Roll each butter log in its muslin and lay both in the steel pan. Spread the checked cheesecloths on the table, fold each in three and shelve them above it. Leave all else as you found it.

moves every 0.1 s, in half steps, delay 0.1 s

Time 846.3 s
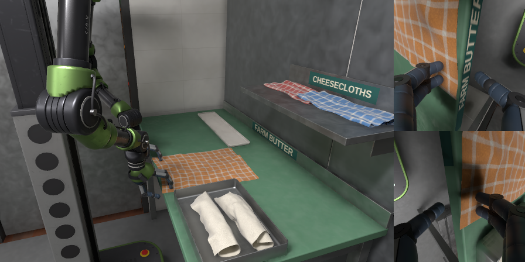C523 R466649462559579519575438524046t500469645i512532646m488532647e431544387 L449649516559579519425562476046t500532645i512468647m488468647e373543550

Ri500498500
Rt500502500i500499500 Lt500498500
R502502500t500508498i500494499m500494499 L502502502t500493499i500507499m500506499
R504500501t500503500i500495500m500495500 L504500501t500497500i500505500m500505500
L505500503
R504500501t500500501m500495500 L502500502t500499500i500504500m500505500
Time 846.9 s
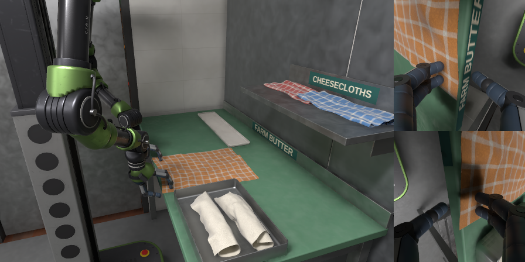C523 R466648462559579519575438524040t500473645i512530646m488531646e431544387 L450648516559578519425562476040t500527645i512470646m488470646e373543549

R504500501i500495500m500495500 L500500502t500498500i500505500m500505500
R502500500t500503500 L498498500t500496500m500505500
R500500500i500495500m500495500 Li500505500m500505500
R498500498t500504500i500495500m500495500 L496498499t500496500i500505500m500505500
R496498499 L494498499i500505500m500506500
